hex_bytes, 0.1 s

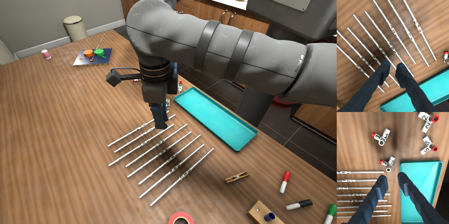R -12 399 492, 8 99 -15, 71 5 71, 21. L -31 378 306, 1 100 1, 11 -1 99, 12. Camera 1300, -2 74 67, 100 3 0

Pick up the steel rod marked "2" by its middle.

7FA7E885E800800800D478AC8208947FE8025E2E6F
